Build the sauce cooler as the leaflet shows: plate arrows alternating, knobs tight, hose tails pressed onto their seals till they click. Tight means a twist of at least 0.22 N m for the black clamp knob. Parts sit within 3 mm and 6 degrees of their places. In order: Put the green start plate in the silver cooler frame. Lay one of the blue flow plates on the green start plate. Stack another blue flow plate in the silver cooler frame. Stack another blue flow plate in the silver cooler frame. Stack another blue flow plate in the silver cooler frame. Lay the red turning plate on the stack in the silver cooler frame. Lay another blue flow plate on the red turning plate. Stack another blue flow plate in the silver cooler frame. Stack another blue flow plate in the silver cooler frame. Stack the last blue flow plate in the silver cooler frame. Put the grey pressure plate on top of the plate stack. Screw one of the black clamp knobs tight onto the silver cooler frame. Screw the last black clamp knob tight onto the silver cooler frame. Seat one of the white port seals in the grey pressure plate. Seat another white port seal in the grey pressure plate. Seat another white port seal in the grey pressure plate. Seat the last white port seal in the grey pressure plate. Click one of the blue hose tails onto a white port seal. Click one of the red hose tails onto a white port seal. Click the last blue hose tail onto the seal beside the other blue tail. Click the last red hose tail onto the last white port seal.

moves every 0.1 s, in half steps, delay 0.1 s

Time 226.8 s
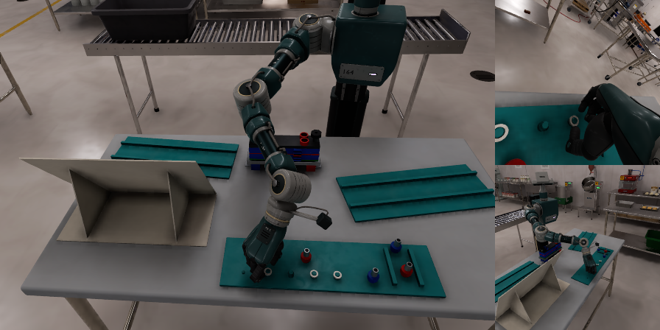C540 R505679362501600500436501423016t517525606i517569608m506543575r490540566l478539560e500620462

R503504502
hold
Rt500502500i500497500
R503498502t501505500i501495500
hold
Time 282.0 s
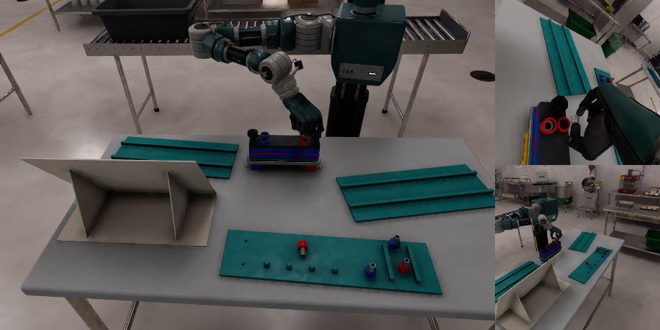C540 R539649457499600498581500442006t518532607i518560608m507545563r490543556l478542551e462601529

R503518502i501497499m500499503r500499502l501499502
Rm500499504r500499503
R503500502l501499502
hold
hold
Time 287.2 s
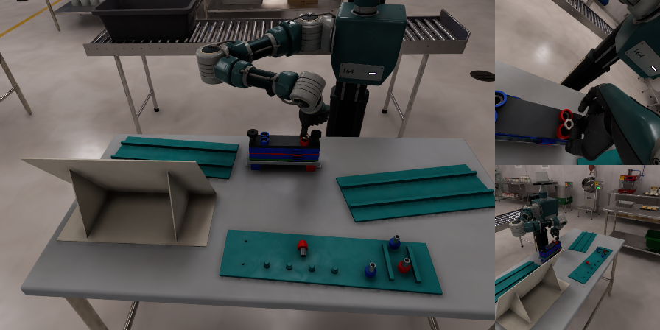C540 R541649463501600499529501596016t517525607i517569608m507544575r490540566l478539560e473604489

R503496500500392503500e552408434
R503500502500430503500e535434462
R500498503500472503500
hold
R502500501500500500500
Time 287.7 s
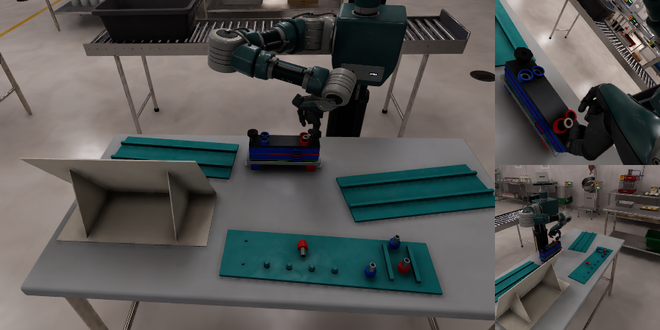C540 R541648463500600499468500595016t517525607i517569608m507544575r490540566l478539560e483589476

R504502501
R504512501498500499500e502492501
R503524502e502486501
R503528502498500499500e500496500
R503528502500500497500e501508498
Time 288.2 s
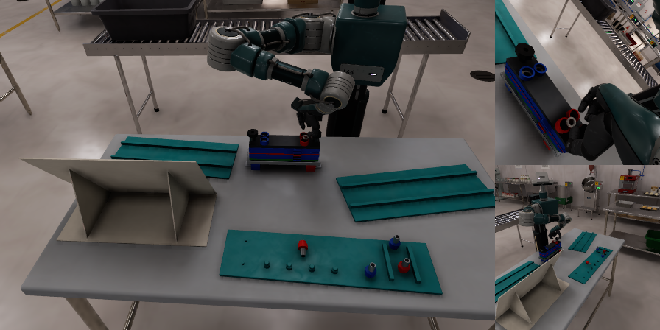C540 R541652463501600499468501595016t517525607i517569608m507544575r490540566l478539560e483587476

R503524502
R502516501
hold
hold
Rt500503500i500497500
Rt500505500i500495500
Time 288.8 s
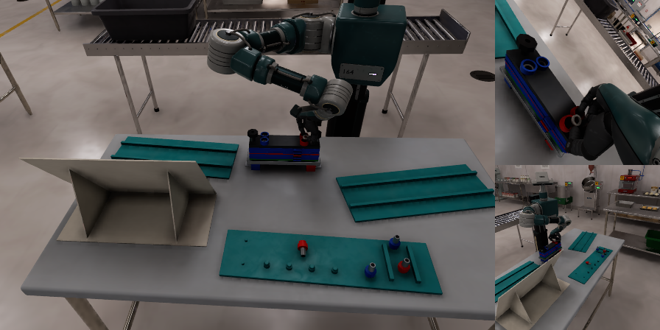C540 R541656463502600499468502595016t517525607i517569608m507544575r490540566l478539560e483589475

hold
Ri500495500
R503500502i500495500
Rt500502500i500495500
Rt500503500i501495500
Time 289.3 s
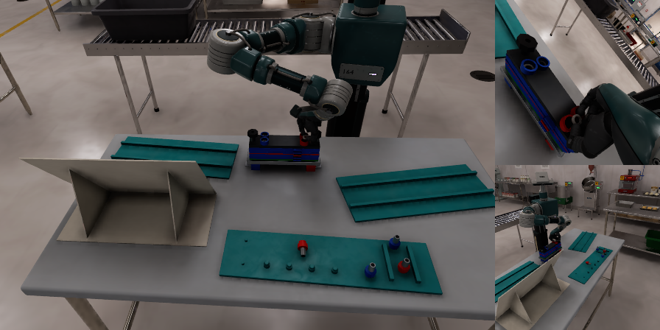C540 R541656463502600499468502595007t517530607i518562608m507544575r490540566l478539560e483589475

Rt500500499i500498499m500500499
Rt501502498i501497497m500500497r500500498l501500498
Rr500500497
Rt501504498i501495498m500500497r500500497l501500497
R502496501t500504499m500500497r500500497
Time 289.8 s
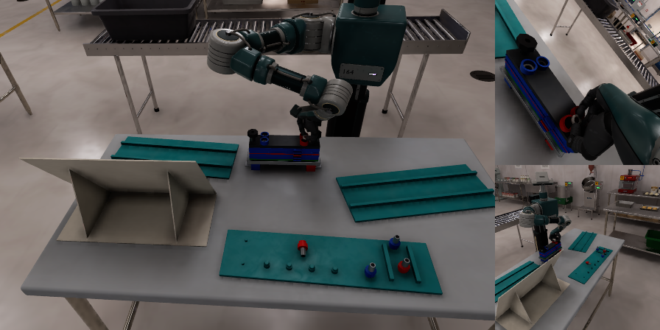C540 R541656463502600499468502595006t518531606i518561608m507544572r490540564l479539558e483589475

R503492500m500500497r500500497l500500498
R499488494i501494497m500500497r500500497l500500498
R497490490
R494494488m500500497r500500497l500501498
R496498486
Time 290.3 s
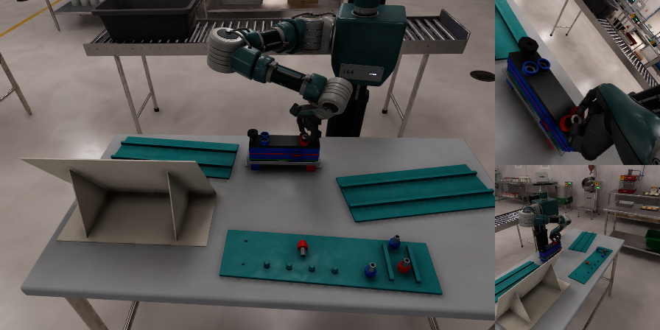C540 R540655462502600499468502595006t518531607i518560608m507544568r490540560l479539555e483588476

R499500492m500500497r500501498l500501498
hold
Rm500501498r499501499l500501498
R502500501
R502500501498500503500m500501499r500501499
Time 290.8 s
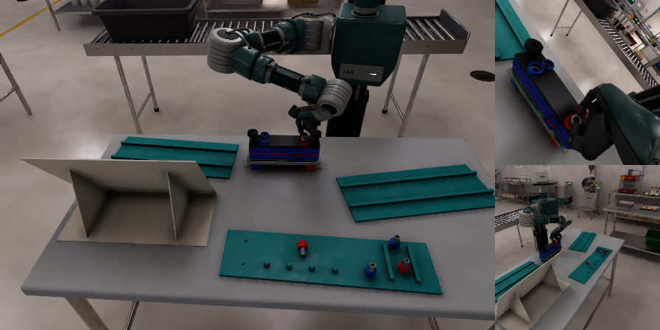C540 R539655460502600499468502595006t518531607i518560608m507545564r490541557l478541552e483589476

R503500502490500510500
R506500502480498515500
R506504502485498513500r499501499
R503506502
hold
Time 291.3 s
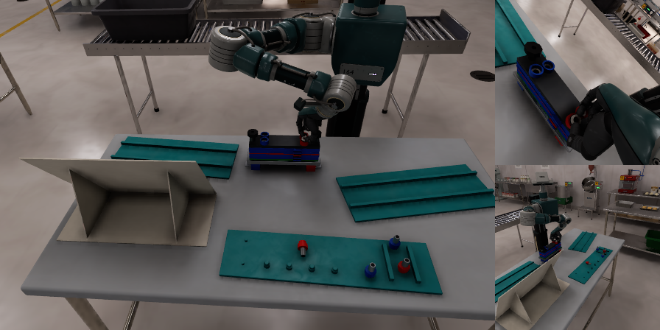C540 R539655460494599489467508594006t518531607i518560608m507545563r490542556l478541551e484587474

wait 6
R503500502
hold
hold
hold
hold
R502502501
hold
hold
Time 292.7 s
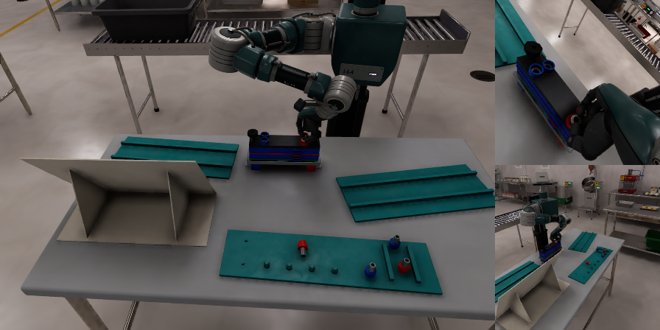C540 R539656460494599489467508594006t518531607i518560608m507545563r489542556l478542551e484587474

hold
R504500501
Rt499503498i500496499
Rt500501499i500499499
Rt500499500i500501500
Rt500498500
Rt500497500i500502500
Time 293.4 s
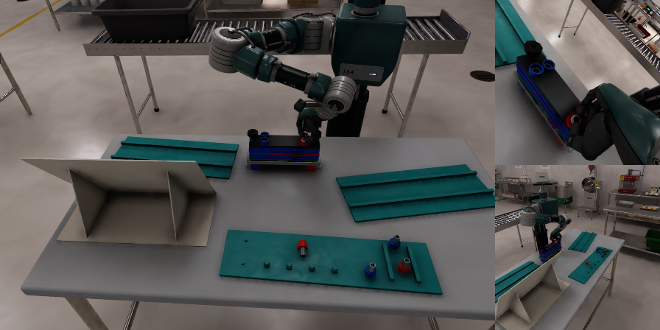C540 R539656460494599489467508594007t518531607i518561608m507545563r489542556l478542551e484588474

Rt500497500i500503500
Rt500495500i499508500m500499502r500499501l500499501
Ri499509500m500499505r501497503l500499504
Rt499498500m500498507r500499506l500499503
Ri499505500m500499507r500499505l501499505
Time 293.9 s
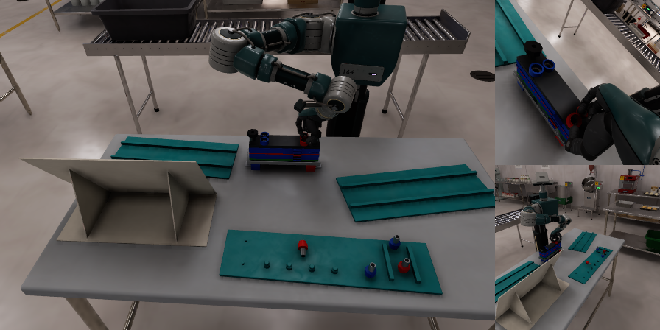C540 R539656460494599489467508594015t518525607i518567607m507544565r490541557l478541553e485588474

Rm499500506l501499504
Rr500500502l501499504
Ri500500501r500500502l500500502
Rm500500501r500500502l500500502
Ri500499501r500500502
R502496501i500499501r500500502
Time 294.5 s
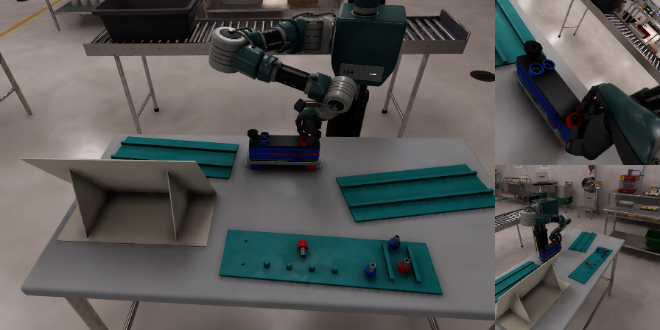C540 R539656460493599490467508594017t517525607i517571607m506544574r490540564l478539559e485588474

R503484500i500498501
R503470500i500498500e497478508
R503458502e504458508
R503454502e504448511
R503470502e504464508
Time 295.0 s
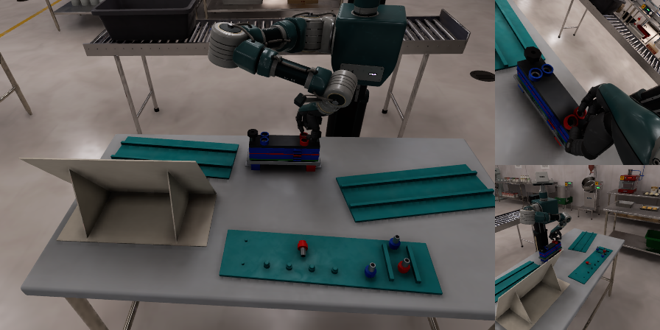C540 R539651460494599489467508594016t517525607i517569608m506543574r490540566l478539560e485583475

R503488500
hold
hold
hold
Rt500498503i499503505
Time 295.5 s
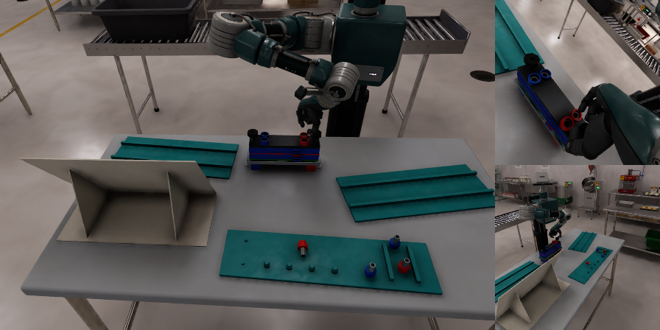C540 R539647459494599489467508594016t517525607i517569608m506543574r490540566l478539560e485578476

Rt501488513i498515514
Rt501475517i498528516
Rt499470512i500530508
Rt499475503
Rt498487499i501508499
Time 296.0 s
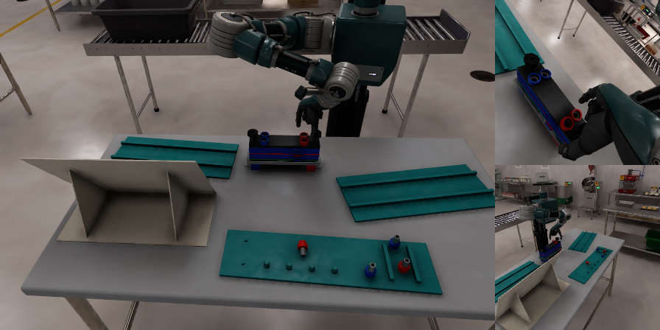C540 R539647460494599489467508594061t517497625i515601624m506543574r490540566l478539560e485578476

hold
hold
Rt499499500
R504498501500502500500t499502501i499497501
R507490495500506500500t499508501i499492501
R511482486500512500500t500512501i500489501
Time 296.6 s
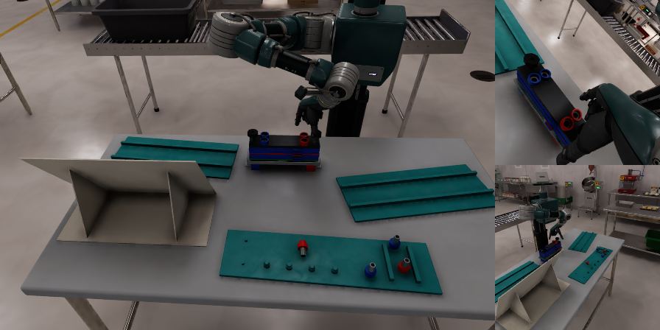C540 R539647460494599489467508594071t515488623i515605624m506543574r490540566l478539560e485578476

R519484472501522498500t500512500i500488500
R525492461501530498500t500512500i500487500
R530500455501536498500t500512500i500487500
R531502451501538498500t500514500i500487500e520504478
R531504451501540498500t500513500i500488500e524504476
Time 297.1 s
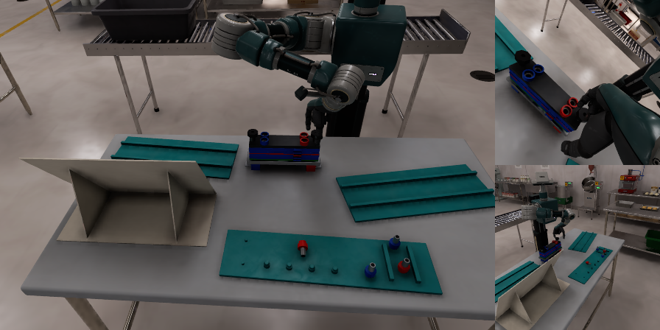C540 R544644452493599492488507599042t515507624i515584625m506543574r490540566l478539560e489578472

R531506451500540500500t500510500i500488500e523506477
R534508450498538499500t500509500i500493500e520512478
R532510449500538497500t500507500i500495500e520514478
R531512451500540497500t500503500i500497500
R531514451500540497500t500499500i500499500
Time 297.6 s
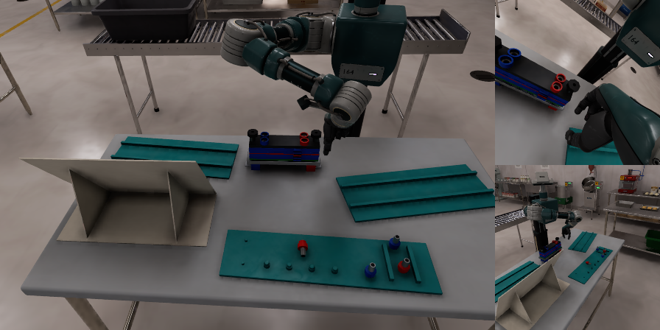C540 R552646438492600496523506597018t515524624i515570625m506543574r490540566l478539560e495580466

R531512451500540497500t501507498i501492498m500500499r500500499l501500499
R532512449500538497500t500502500i500499500m500501500r500501500l501500500
R533512452498538499500t500506499i500494499m500500499r500500499l500500499e521510483
R533512452498540499500t501512497i502488497m500500497r500500497l500500497e521510483
R531512451498540499500t500498501i500502501m500500501r500500501l500499500e520512485
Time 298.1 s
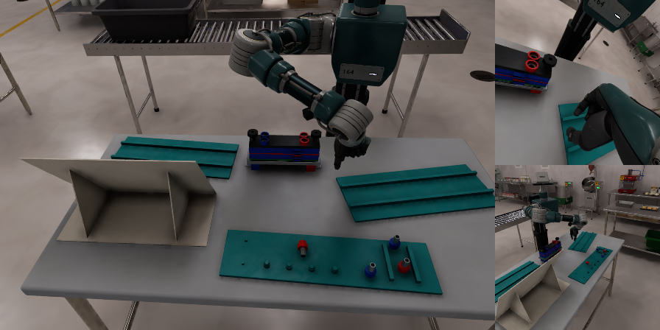C540 R559649425493600500555504583011t515528624i516565625m506544574r490540566l479539559e500585461

R531514451500540497500l500500501e520516485
R531514451498540496500t499492502i498509502m500500502r500500502
R531512451497538498500i499503500
R531512451497538498500
R533512452498540499500
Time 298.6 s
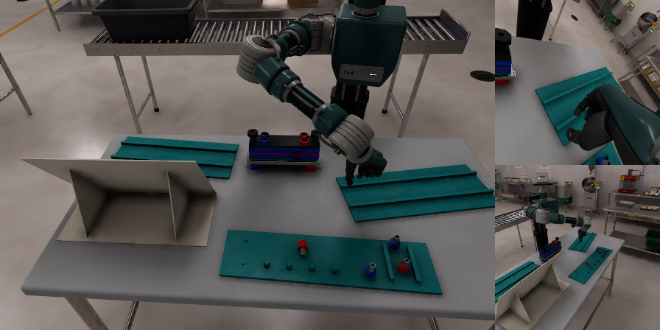C540 R567653412496600502581503558014t515527625i515567625m506544574r490540566l478539559e505588457

R533512452498540499500e519510489
R531512451497540498500e518518486
R531512451497540498500e517524488
R531514451497540498500e520522488
R533512452496538499500e523514487
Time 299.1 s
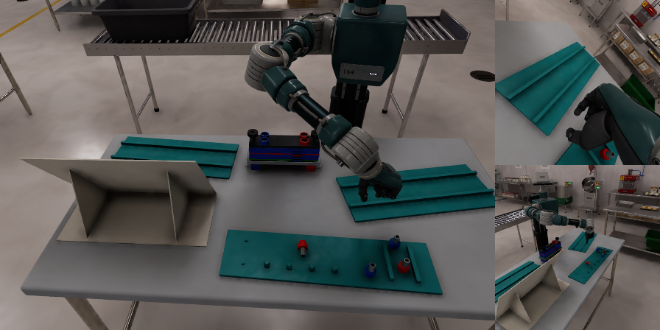C540 R575656398498600502597501526014t515526625i515567625m506544574r490540566l478539559e509592454

R533512452496538499500
R533512452496540499500
R530514452497540500500
R527512455497536500500
R527512463496530499500
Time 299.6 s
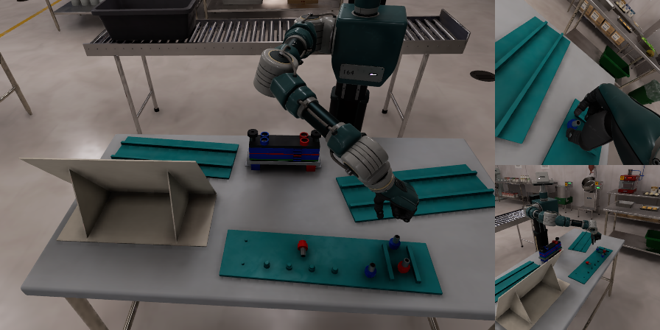C540 R582659385499600501600501491014t515526625i515567625m506544574r490540566l478539559e516595451

R521516473496522499500e523504490
R512520484497516500500
R506514492
hold
hold
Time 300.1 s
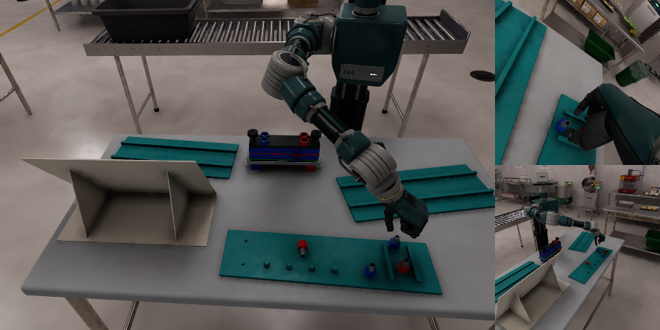C540 R586663378500600499596500473014t515526625i515567625m506544574r490540566l478539559e520595449

hold
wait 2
R502500504
hold
R502498504
hold
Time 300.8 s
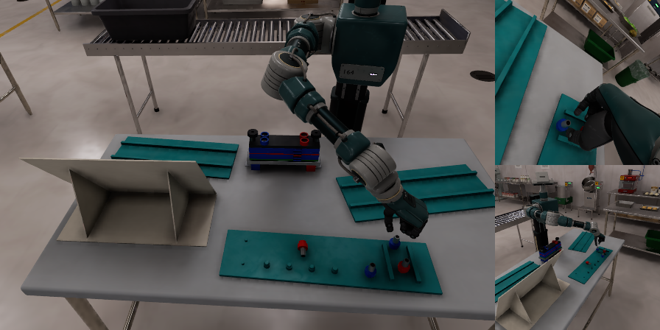C540 R586664378500600499596500473014t515526625i515567625m506544574r490540566l478539559e520595449

hold
R504514501
R504530501
R506538502
R504534501
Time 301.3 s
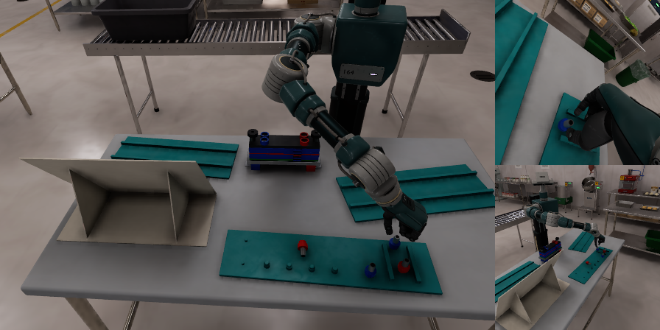C540 R587667378500600499596500473014t515526625i515567625m506544574r490540566l478539559e520597449

R503526502
R502518501500500500500
R502510501
hold
hold
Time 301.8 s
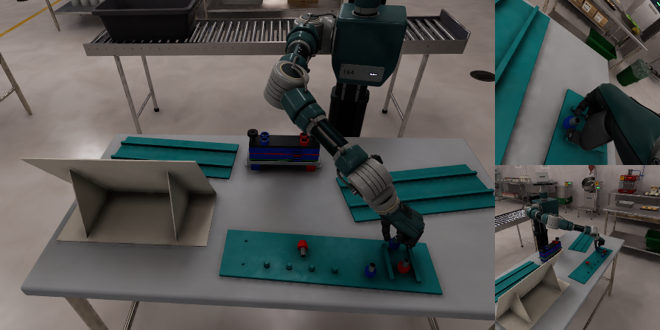C540 R587673378500600499596500473014t515526625i515567625m506544574r490540566l478539559e521602449

R502498504t500504500i500498500
Rt500506500i500496500
Rt500506500i500496500
Rt500505500i500496500
Rt500505500i500495500
Rt500505500i500495500
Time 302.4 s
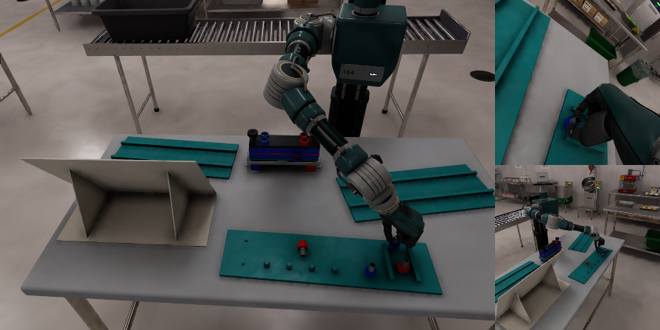C540 R587673378500600499596500473005t515533625i515563625m506543574r490540566l478539559e521602449

Ri501495500
Rt501514495i502487495m500500499r500500499l501500499
Rt503527488i505475488m500500497r500500497l501500497
Rt503530486i505473486
Rt503527487i505474488m500500497r500500497l501500497
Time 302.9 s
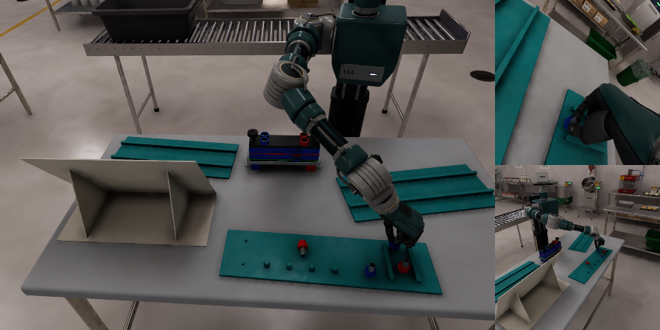C540 R587673378500600499596500473000t515536624i516559625m506544573r490540565l479539558e521602449

Rt503522491i504479491m500500497r500500497l501500498
R502496501t502513495i502486495m500500497l500500498
R499486504m500500497r500500497l500500498
R493474512500498500500m500500497l500500498e488480503
R477470530500492500500t503515495i502487495m500500497r500501497l500501498e466472514
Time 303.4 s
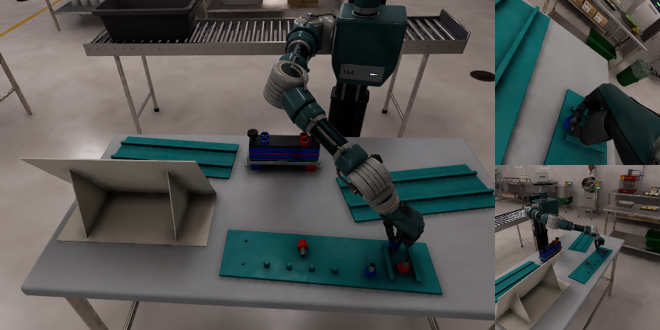C540 R587672379500600499596500473000t515536624i516559625m506544568r490540560l479539554e521601449

R459470546500488500500
R441470563500482500500t503516495i502486495m500500497r500501498l500501498
R432468574500480500500t503520493i503482493r500501499e417478544
R427470580502478501500t503523491i503478491m500501498l500501499e420474549
R427468580502478501500t504525489i504475489r499501499e425476553
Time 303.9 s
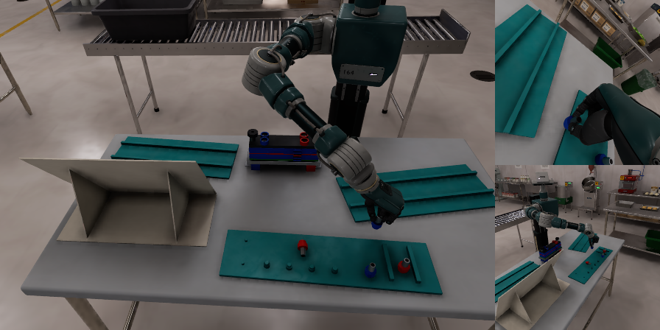C540 R575664391500600499599500484000t515537624i516559625m506544564r490541557l478541551e505594456

R427468580503478500500t504527487i504473487r499501499e427486557
R427466580503478500500t505530486i506471486r500501499e431486562
R427468580502478501500i506470485r500502499
R427468580502478501500
R427468580502478501500t505529486i506471486e443494570
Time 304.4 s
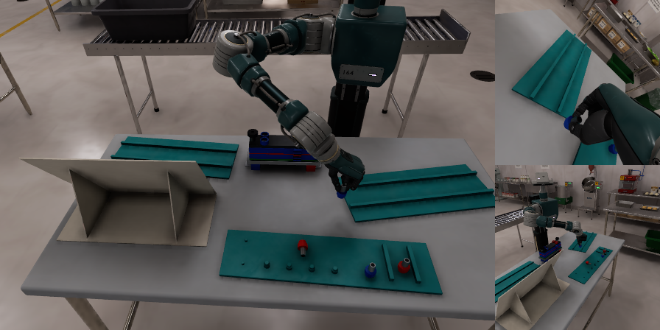C540 R555656411500600499600500504000t515538624i516559625m506545563r490543556l478541551e486589472

R426468582503478500500t504528487i505473487e449490572
R427468580503478500500e454490575
R427468580502478501500t504526488i505474488e458496576
R427468580502476501500e461498579
R427468580502476501500e465500580
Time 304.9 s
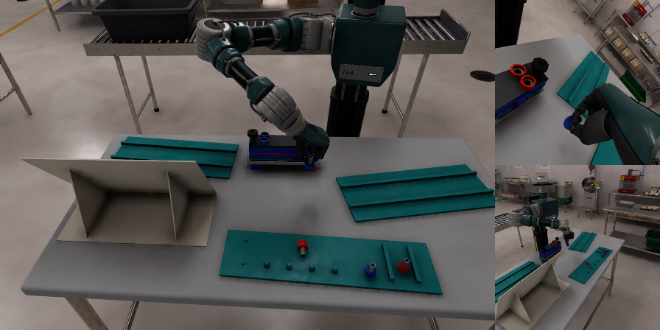C540 R536648432500600498597500523000t515538624i516559625m506545563r490543556l478541551e473586492

R427468580502478501500e471504579
R427468580502478501500e474506581
R428472578502478501500e479508578
R432480574502480501500e486508570
R445496561503484500500
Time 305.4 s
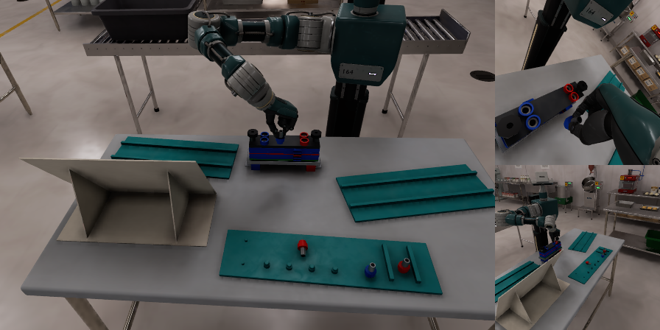C540 R517640452501600498591500541000t515538624i516559625m506545563r490543556l478541551e465587513

R461510543503488500500
R480522522503492502500
R494524508t503518493i503481493
R502516501t502511496i502488496
hold
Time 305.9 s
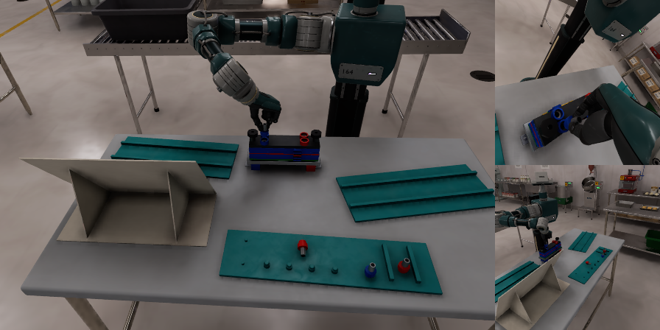C540 R508643462500600499587500550000t515538624i516559625m506545563r490543556l478541551e463590522

hold
hold
R502506501502502494500t501513496i502486495
R500512500504502488500i502485495
R497510500
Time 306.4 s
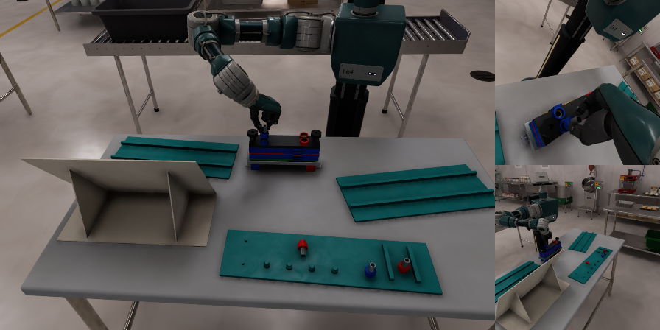C540 R508644462501600500587499550000t516537624i516560625m506545563r490543556l478541551e463591522

R500502500501500496500t502514495
hold
Rt502513495i502487495
hold
R503500502500500503500
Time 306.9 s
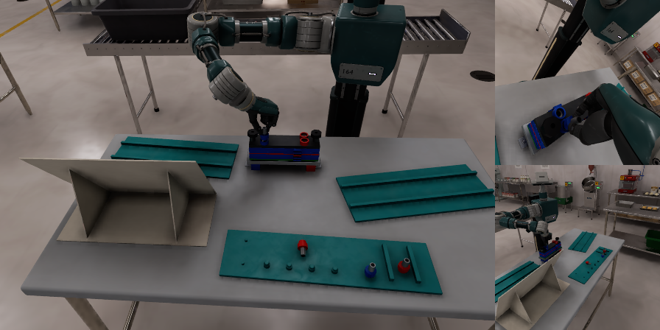C540 R507645462506600501587494549000t516537624i516559625m506545563r490543556l478541551e463592522

R506500502
R506500502t501515495i502485495
R504502501t502516495
R502506501i503484494
R502510501i503484494
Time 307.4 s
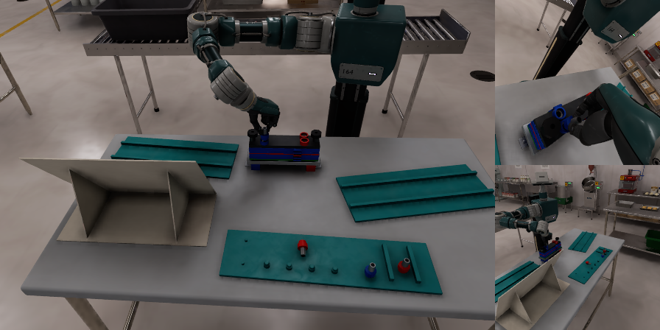C540 R508646462505600501587495549000t516537624i516559625m506545563r490543556l478541551e463591522

Rt501514495i502485494
hold
R503498502499498502500t501514495i502486495
Ri502487495
hold
